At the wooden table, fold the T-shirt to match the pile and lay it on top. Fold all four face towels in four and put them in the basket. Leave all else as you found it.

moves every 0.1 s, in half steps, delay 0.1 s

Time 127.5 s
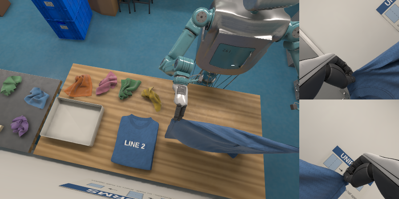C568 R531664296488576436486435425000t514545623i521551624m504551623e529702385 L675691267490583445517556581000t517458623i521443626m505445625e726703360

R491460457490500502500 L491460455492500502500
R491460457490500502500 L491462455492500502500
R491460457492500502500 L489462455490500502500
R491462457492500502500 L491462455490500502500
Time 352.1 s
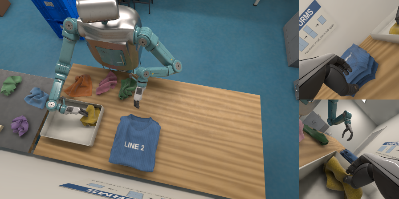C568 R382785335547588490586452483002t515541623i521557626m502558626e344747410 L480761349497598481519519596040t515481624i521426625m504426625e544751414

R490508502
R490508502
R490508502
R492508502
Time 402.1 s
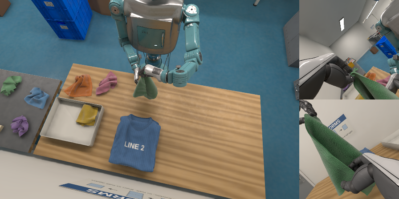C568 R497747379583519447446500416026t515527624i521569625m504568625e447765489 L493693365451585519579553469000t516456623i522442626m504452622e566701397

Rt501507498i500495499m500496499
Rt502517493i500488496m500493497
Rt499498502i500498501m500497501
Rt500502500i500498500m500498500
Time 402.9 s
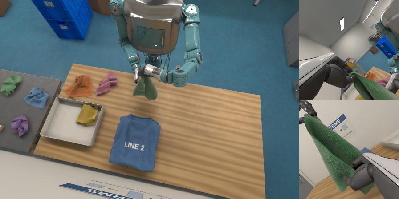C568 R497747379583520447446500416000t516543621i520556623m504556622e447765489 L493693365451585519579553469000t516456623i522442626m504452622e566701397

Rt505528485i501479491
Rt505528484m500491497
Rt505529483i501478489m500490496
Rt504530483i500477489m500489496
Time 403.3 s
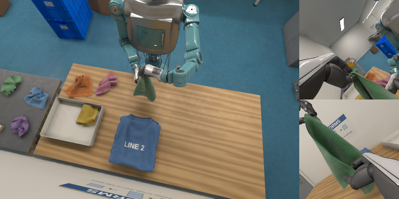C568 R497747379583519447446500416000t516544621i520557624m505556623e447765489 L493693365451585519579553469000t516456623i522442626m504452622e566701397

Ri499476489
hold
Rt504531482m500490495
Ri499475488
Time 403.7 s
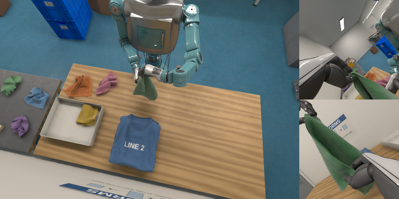C568 R497747379583519447446500416000t516543622i520556624m505553623e447765489 L493693365451585519579553469000t516456623i522442626m504452622e566701397

hold
Rt504532481
Rt504533481i498475487m502491495
hold
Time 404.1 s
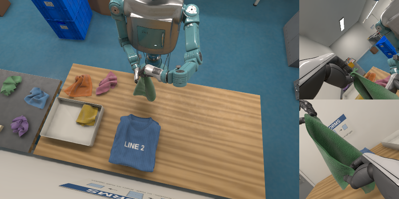C568 R497747379583519447446500416000t517543622i521555625m503551623e447765489 L493693365451585519579553469000t516456623i522442626m504452622e566701397

hold
hold
Rm499490495
hold
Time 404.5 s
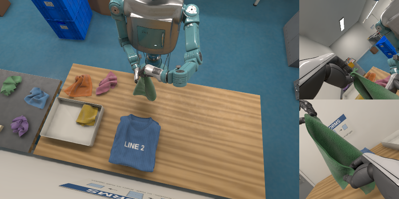C568 R497747379583519447446500416000t517544622i522555625m506552623e447765489 L493693365451585519579553469000t516456623i522442626m504452622e566701397

hold
Rt504533480i497474487
Rm501490495
hold
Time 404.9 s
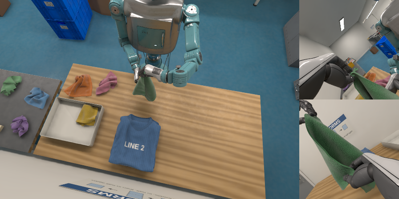C568 R497747379583519447446500416000t517544622i522555625m504551623e447765489 L493693365451585519579553469000t516456623i522442626m504452622e566701397

Rt504534480
Ri497474486
Rm500490494
hold
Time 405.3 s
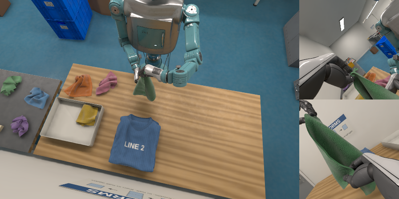C568 R497747379583519447446500416000t517543622i522555625m505551624e447765489 L493693365451585519579553469000t516456623i522442626m504452622e566701397

hold
hold
hold
hold
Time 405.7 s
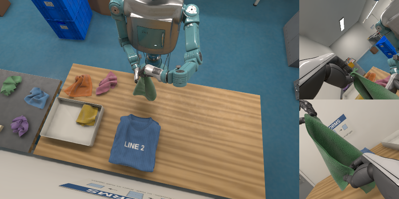C568 R497747379583519447446500416000t517544622i522555625m504550623e447765489 L493693365451585519579553469000t516456623i522442626m504452622e566701397

hold
R495498497500498502500 L504500501500494498500
R491496494501496506500 L509502502502486498500
R486494491500494510500e456494472 L513504502504478497500
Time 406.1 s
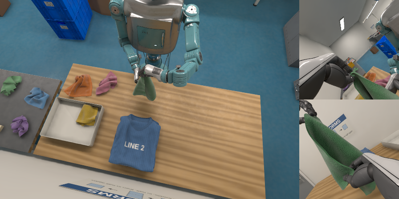C568 R497747378583520448447499415000t517544622i522555625m504550623e446765488 L494693365451585518580552470000t516456623i522442626m504452622e567701397

R482494489501492514500e442490467 L515506503504472499500
R479494488503492516500e444488464 L515506503504468499500
R479492488503492516500 L515506505504468497500
R481492487501492514500 L515506505504468497500e552520514
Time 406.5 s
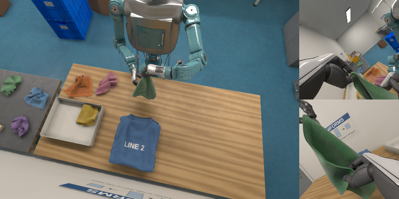C568 R493746376583528452451496413000t517544622i522555625m503550623e436763481 L496694365450586511585551488000t515456623i522442626m504452622e575707399

R479490488501492514500 L513508506504468499500e550516517
R481490487503492516500 L513510506504468499500
R481490487501492516500 L514510507504470497500
R483492487501492514500 L513510506504470497500
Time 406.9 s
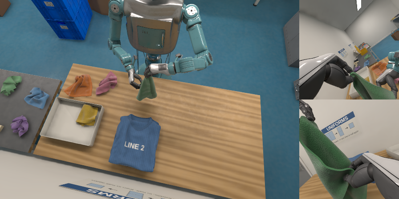C568 R489745374582538457457491410000t517544622i522555625m503550623e427759475 L499696366450586501586550510000t515456622i522442626m504452622e586711403

R481490487503492514500 L513508506502468500500
R481488487503492516500 L513510506502468500500
R483488487501492516500 L511510506504468497500
R485488487501492514500 L511510506505468497500
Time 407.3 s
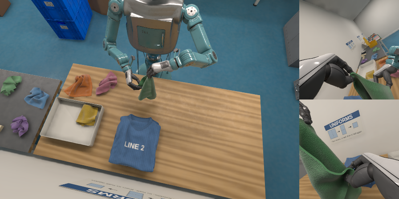C568 R485743371580547463464488408000t517544622i522555625m503550623e420754468 L502698367452587491582549531000t515456622i522442626m504452622e593713406

R484490489501492514500t504534480 L511510506504468497500
R486488489501492516500 L511512506504468497500
R485488487503492516500 L510512508504470497500
R485488487503492514500 L511512506504468497500
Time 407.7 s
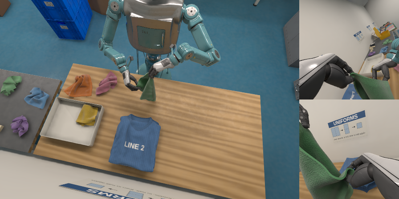C568 R482741369576556468471485406000t517544622i522555625m503550623e414749462 L505700368457588483573546551000t514456622i522443626m504452622e597713408

R486488489501492514500i497473486 L511512506504468497500
R486486489499490516500 L509512506504468499500
R487486488497490517500 L509512506504468501500t504480491
R487488486495490515500 L509514506504468501500
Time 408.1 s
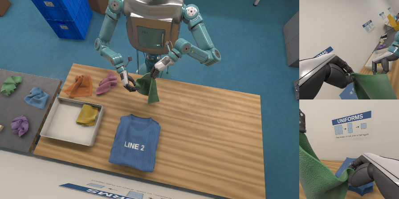C568 R479739367571564473479483404000t517545622i522555625m503550623e410743457 L507703369463589475560544567000t514456622i522443626m504452622e598714409

R487486488495490515500 L509514506503468504500
R487484488495490515500 L507516507503468504500
R487486488495490515500 L508516509505468503500
R489486488495490515500 L508516509505470503500
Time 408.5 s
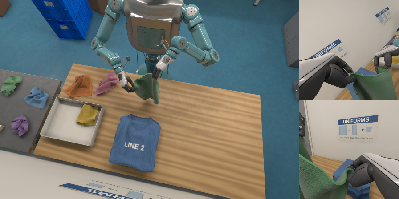C568 R476736364565571475488478403000t517545622i522555625m503550623e406737453 L509706370467589469541543581000t514455622i522443626m504452622e596716408

R489484488495490515500 L509516506503468504500
R489484488495490515500 L509516506503468504500
R489484488495490515500 L508518509504468501500
R489484488495490515500 L508518509504468501500
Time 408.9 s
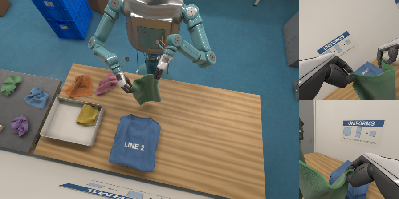C568 R473733361559578477498473404000t517545622i522555625m503550623e404732449 L512710371472589464520542589000t514455622i522443626m504452622e591718407

R490482490495488515500 L507518507503468504500e471502489
R490482490495488515500e489470484 L507520507503468504500e472500491
R491482487495490515500 L504520507505470503500e479480486
R491482487495490515500 L502518510505472503500e507412472
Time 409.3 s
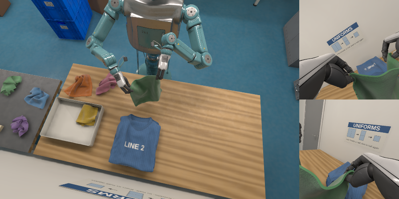C568 R471730359551583479509470405000t517545622i522555625m503550623e403726446 L514714373479589461497539592000t514455622i522443626m504452622e585719405

R492482489495490515500 L506520509505470503500e520356466
R492482489495490515500 L513520506505466503500e505346473
R492482489495490515500 L511522506505466503500e482370483
R494482491494490513500 L507520507505470503500e472402491
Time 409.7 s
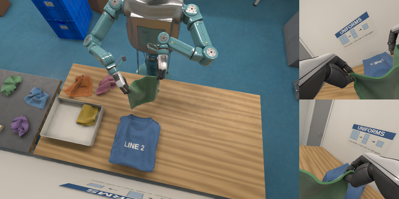C568 R469726357543588479520468407000t517545622i522555625m503550623e402720443 L515718375485590459476537590000t514455622i522443626m504451622e586696400

R494484491494492513500 L507516505505474503500e469426498
R497488495496494511500 L505512505505480503500e473454499
R497490495497496507500 L503508504502486502500e480470500
Le488488500
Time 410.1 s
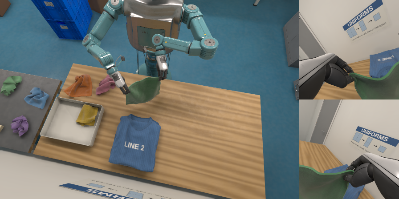C568 R467723355536591478528467410000t517545622i522555625m503550623e402717440 L517722376491591459458534584000t514455622i522443626m504451622e580679398

L498500500502498500500
hold
L500500500
hold
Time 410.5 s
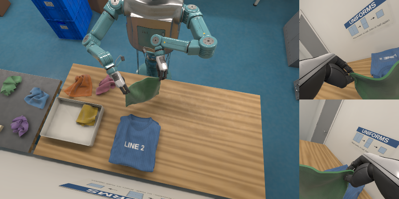C568 R467722354535591478529467410000t517545622i522555625m503550623e402716440 L517722376492591459455533583000t514455622i522443626m504451622e578678398

hold
hold
hold
hold
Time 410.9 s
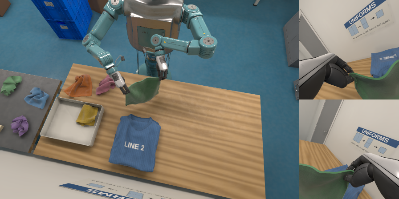C568 R467722354535591478529467410000t517545622i522555625m503550623e402716440 L517722376492591460455533583000t514455622i522443626m504451622e578678398

hold
hold
hold
hold
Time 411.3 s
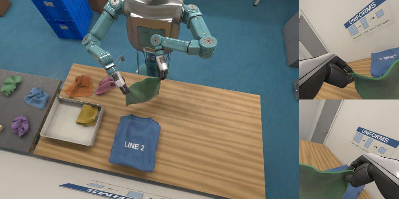C568 R467722354535591478529467410000t517545622i522555625m503550623e402716440 L517722376492591460455533583000t514455622i522443626m504451622e578678398

hold
hold
hold
hold
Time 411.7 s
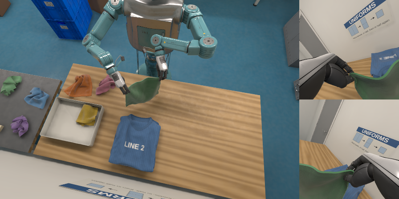C568 R467722354535591478529467410000t517545622i522555625m503550623e402716440 L517722376492591460455533583000t514455622i522443626m504451622e578678398

hold
R500512500 L502510500502500502500e502494502
R500526500 L502520500505502503500e507492503
R498540498 L504532499507502503500e509494502
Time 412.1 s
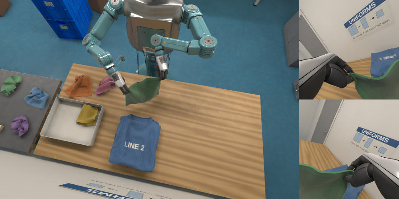C568 R467723354535591478529467410000t517545622i522555625m503550623e402716440 L517723376492591460455532583000t514455622i522443626m504451622e579677399

R496546499500500502500 L504538499509502504500e509494502
R496548501 L502540502511502506500e507494503
R495546505 L501538506511504506500i497519492e509504502
R491538514502500502500 L497534515511504504500e502512500
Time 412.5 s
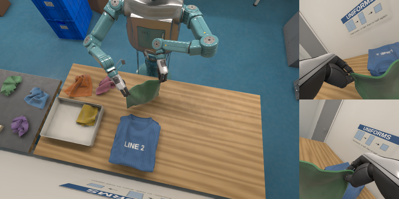C568 R466733354535591478530467410000t517545622i522555625m503550623e402721442 L517731376488593466456526586000t514455622i522443626m504451622e580676399

R487534525 L491532526511502504500e497514496
R485534536504498501500 L485534536513502506500
R484530542504498501500 L481530538511504506500t506480491
R482530544505498503500 L482532542511504504500
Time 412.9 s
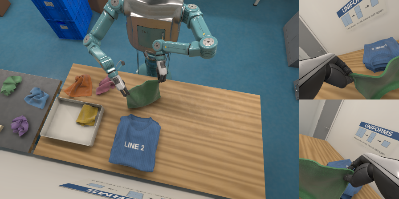C568 R464740359534592480530469410000t517545622i522555625m503550623e399723448 L515738381484595474457517589000t512455622i519443626m504451623e580679399

R482528542505498503500 L483530540511504504500
R483530540506498501500 L483532538511502504500
R485532538509498502500 L485532536511502504500
R485532536509498502500 L485532536511502504500e483520495
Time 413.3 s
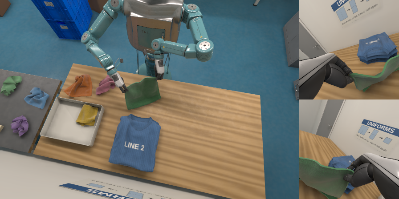C568 R460747368533593483532472409000t517545622i522555625m503550623e394725455 L512745390481596482459509591000t512455622i519443626m504451623e576684397

R484532534509498504500 L486532533511504506500e487516496
R484532534509498504500 L485532536511504504500e485522497
R484532534507498503500 L485532536511504504500e485526499
R487532535507496503500 L485532536511502504500i501520491
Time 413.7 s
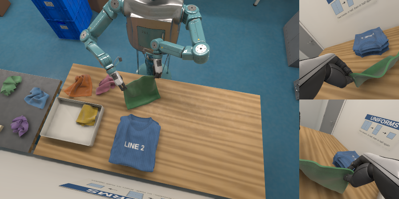C568 R457754376530595489533479408000t517545622i522555625m503550623e391726460 L508752398477597490461500592000t512455622i519443626m504451623e573689397

R487532535509496504500 L487532535511502504500
R485532536509498504500 L486532533509502504500
R485532536509498504500 L484532534509504506500m501504498
R485530536511498504500 L485530536511504506500
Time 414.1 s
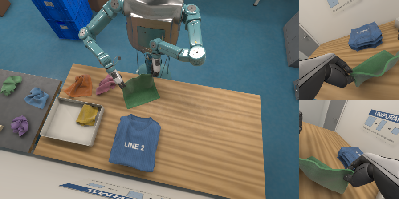C568 R453760384528596495536485408000t517545622i522555625m503550623e388726466 L505759406474597498462492592000t514455623i522443626m504451623e569695397

R485530536511496504500 L485530536511504504500
R485532536511496504500 L485532536511502504500
R485530536511498504500 L485530536511502504500
R486526531511498504500 L488528531509502504500
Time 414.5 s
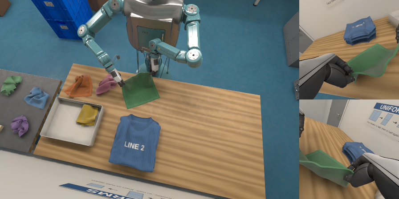C568 R450767392525597503538492408000t517545622i522555625m503550623e385726471 L501765414471595506465483592000t514455623i522443626m505451623e566702397

R487522529509498504500 L489524527507502505500
R490518520507498503500 L492518522507502503500
R494512513504498501500 L493512516504502501500
R497506507
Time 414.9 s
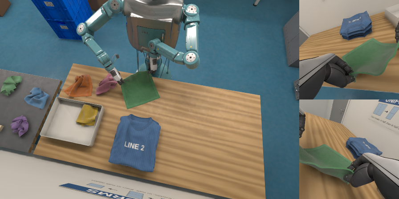C568 R447772398523597509539499408000t517545622i522555625m503550623e384725474 L499770420469594512467477592000t514455623i522443626m505451623e564707398

hold
hold
hold
R501500494500500502500 L502500491502500500500
R502500487503500504500 L504500481502502500500
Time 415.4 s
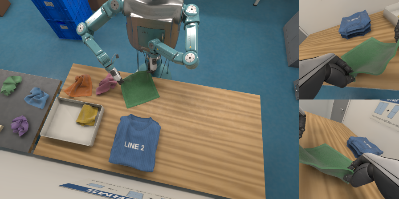C568 R447773399523597510540500408000t517545622i522555625m503550623e383725475 L498771421469594513467476592000t514455623i522443626m505451623e564707399

R504500479505502505500 L508500468504504499500
R507500472505502507500 L510500459506504499500
R506500470505502507500 L511500455506502499500
R508500468505500507500 L514500456504504499500
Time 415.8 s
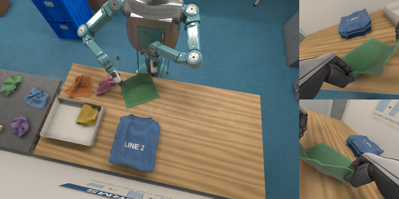C568 R448773395520597513539504408000t517545622i522555625m503550623e386726470 L500771415469594516469474591000t514455623i522443626m505451623e570705398

R508500466505500507500 L514500456504504499500
R509500466505502507500 L514502458506504499500
R511502465505500505500 L514504458
R513506463505498503500 L514506458504500499500
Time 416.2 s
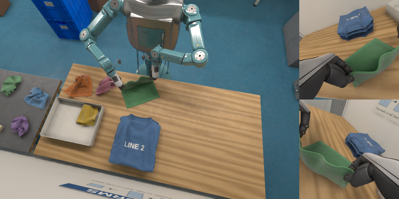C568 R449773388515597517538510408000t517545622i522555625m503550623e391727461 L503771406471593521471471591000t514455623i522443626m505451623e577703399

R515510460507498503500 L514510458504500501500e525490503
R516512458507500503500 L515514460
R518516458507500503500 L517516460502502502500
R517518460507498505500 L515520462504502501500
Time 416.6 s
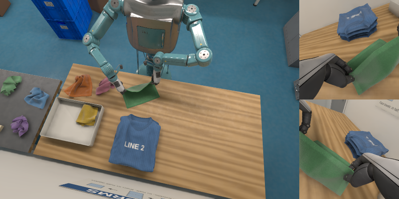C568 R452775380513597521538515409000t517545622i522555625m503550623e398728452 L506773397471593523472468591000t514455623i522443626m505451623e582701399

R515520462507498505500 L515522464504500501500
R513522465507498503500 L514522467502500502500
R512524467505498503500 L514526467502500502500
R512526469505500503500 L512530469505500503500
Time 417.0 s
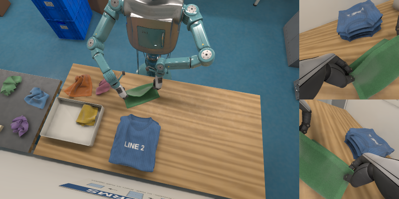C568 R455779372510596527539521411000t517545622i522555625m503550623e406728444 L509778389470592526473466590000t514455623i522443626m505451623e586702401

R512528469507500503500 L511532471505502503500
R512530469507498503500 L511532471504502501500
R511532471505498503500 L511534471504500501500e498508500
R511530471505498503500 L511534473505500503500
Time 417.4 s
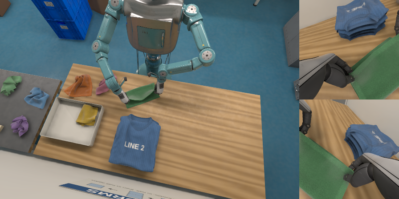C568 R458785365508594532540526412000t517545622i521555625m503550623e416727437 L511784383469590530474462589000t514455623i522443626m505451623e588705402

R509528476507500503500 L509530476505502503500
R508524478505500503500 L508526478504502501500
R505518485 L505520485504500501500
R504512489502498502500 L504514491
